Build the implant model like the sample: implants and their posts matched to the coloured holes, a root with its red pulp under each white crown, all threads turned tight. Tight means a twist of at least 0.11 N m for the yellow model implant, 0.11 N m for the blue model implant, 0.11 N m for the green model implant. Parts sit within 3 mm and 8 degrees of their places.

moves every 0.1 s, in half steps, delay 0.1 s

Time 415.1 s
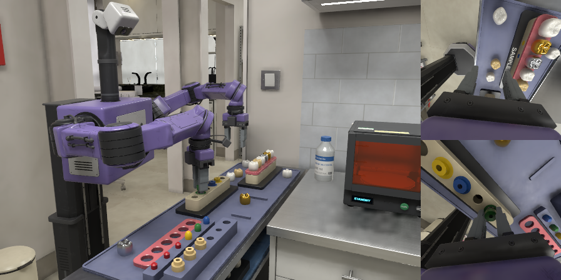C512 R492593511500600500543500410025e452540437 L524578594500600500590500456055e478529664

R500502500500638500500e495454505
R500502500500640500500
R500502500500638500500e494458507
R500502500500638500500
R500502500500638500500e495456511
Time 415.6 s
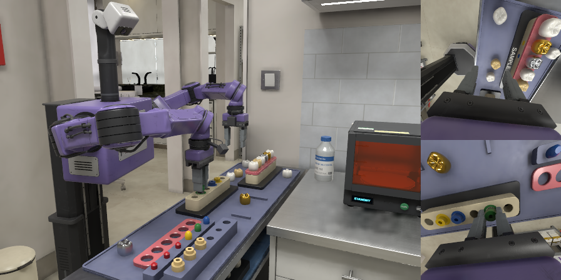C512 R492593511500600500446500416025e451530438 L524578594500600500590500456055e478529664

R500502498500640500500
R500502498500640500500e492454515
R500502498500638500500
R500502500500638500500e493454519
R500502500500638500500
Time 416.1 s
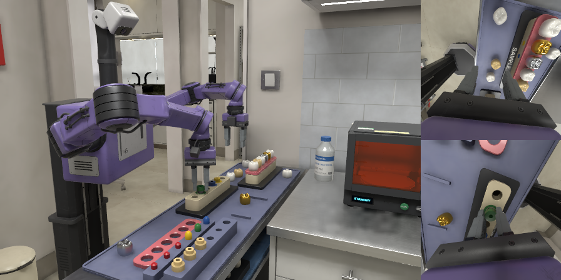C512 R492593511500600500400500505025e449520441 L524578594500600500590500456055e478529664

R500502500500640500500e492450525
R500502500500640500500
R500502500500640500500e488448530
R500502500500638500500
R500502500500638500500e486448538
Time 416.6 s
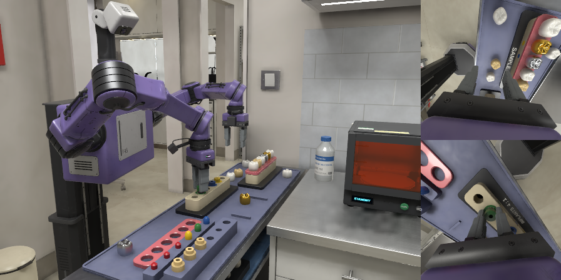C512 R492594511500600500454500589025e447508447 L524578594500600500590500456055e478528664

R500502500500638500500
R500502500500640500500e485448546
R500502500500640500500
R500502500500638500500e482450555
R500502500500638500500
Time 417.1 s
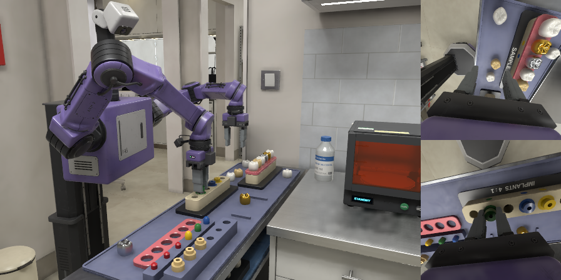C512 R492594511500600500562500579025e443494459 L524578594500600500590500456055e478528664

R500502500500638500500e480454565
R500502500500638500500
R500502500500638500500e480462573
R500502500500638500500
R500502500498632500500e475468591
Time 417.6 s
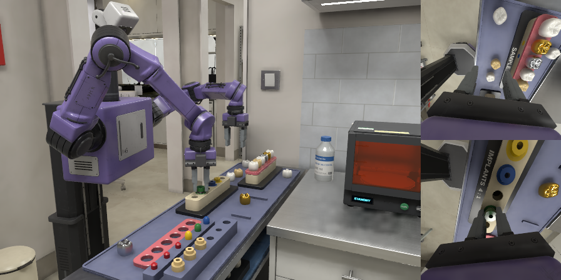C512 R492594511500600501600500497025e440487471 L524578594500600500590500456055e478528664

R500502498498592500500e481476576
R500502498498548500500
hold
hold
hold
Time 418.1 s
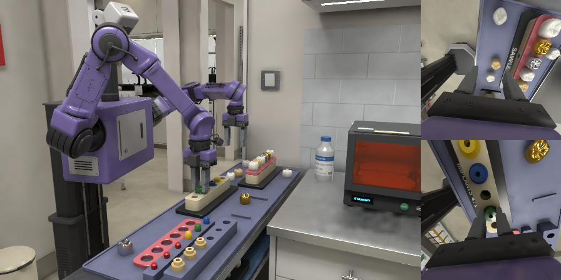C512 R492594511500600500585500447025e436482484 L524578594500600500590500456055e478528664

hold
R500500500500454500510
R500500500500408500508
R500500500500372500500e520524427
R500500498500364500500
R500500498500364500500e522538419
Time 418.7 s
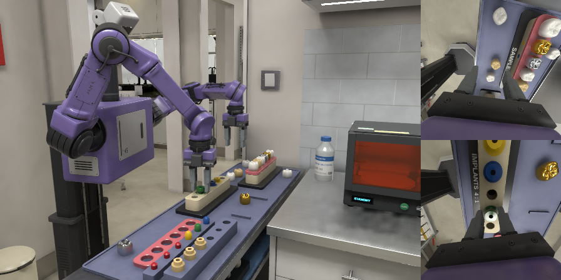C512 R492594511500600500600500497033e439485474 L524578594500600500590500456055e478528664

R500500500500364500500
R500500500500364500500e522546427
R500500500500364500500
R500500500500364500500e520552435
R500500500500364500500
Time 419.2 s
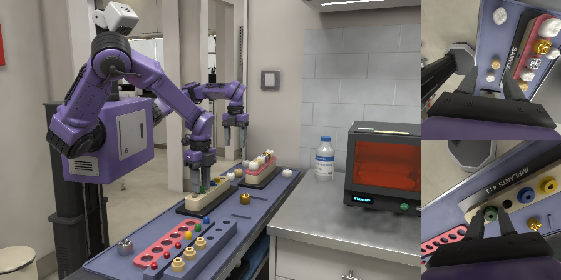C512 R492594511500600500554500584033e443495459 L524578594500600500590500456055e478528664

R500500500500364500500e518556445
R500500500500364500500
R500500500500364500500e515556454
R500500500500364500500
R500500500500364500500e513556464
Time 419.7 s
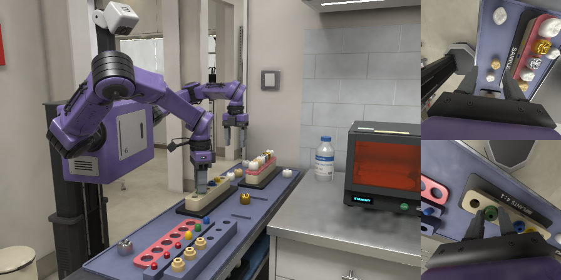C512 R492594511500600500456500590033e447507448 L524578594500600500590500456055e478528664

R500500500500364500500
R500500500500364500500e510554469
R500500500500364500500
R500500500500362500500e510554476
R500500500500362500500
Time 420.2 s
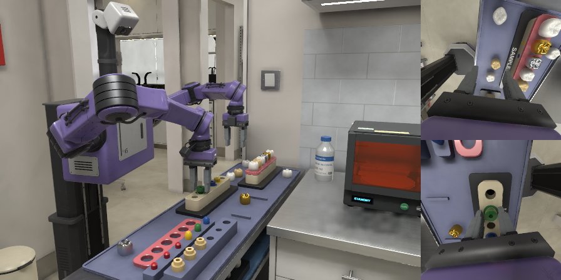C512 R492594511500600500402500519033e449516443 L524578594500600500590500456055e478529664

R500500500500364500500e509552482
R500500500500364500500
R500500500500364500500e506550485
R500500500500364500500
R500500500500364500500e505548489
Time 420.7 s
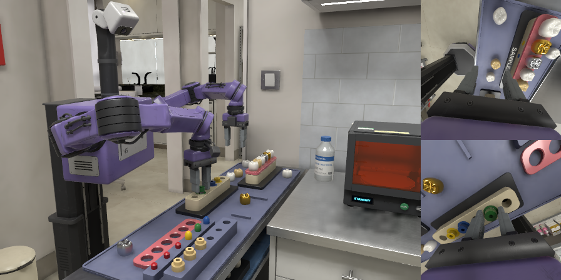C512 R492594511500600500441500419033e451529439 L524578594500600500590500456055e478529664

R500500500500364500500
R498500500500362500500e504546493
R500500500500370500500
R500500500500408500500
hold
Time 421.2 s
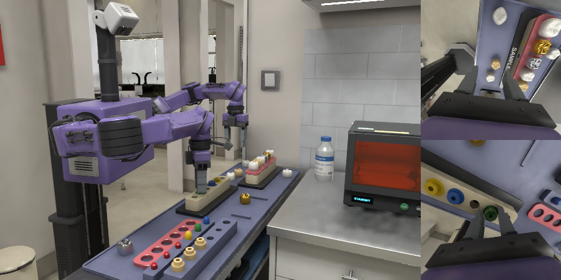C512 R492594511500600500528500404033e451536437 L524578594500600500590500456055e478529664

hold
hold
hold
R498500500502546500467e498492500
R498500500502592500500
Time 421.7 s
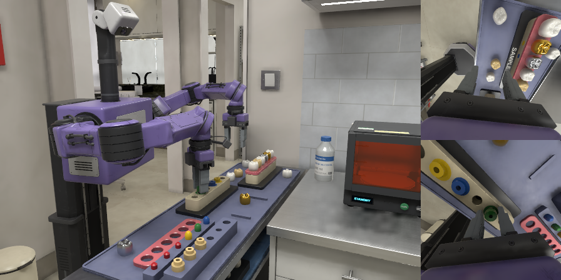C512 R492594511500600500546500411033e452538437 L524578594500600500590500456055e478529664

R500500500500626500500e495460503
R500500500500638500500
R500500500500640500500e494456507
R500500500500640500500
R500500500500638500500e494458509
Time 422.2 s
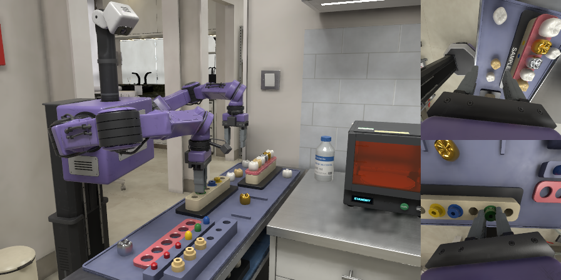C512 R492594511500600500456500410025e450528439 L524578594500600500590500456055e478529664

R500500500500638500500
R500500500500638500500e494454515
R500500500500638500500
R500500500500640500500e493452521
R500500500500640500500
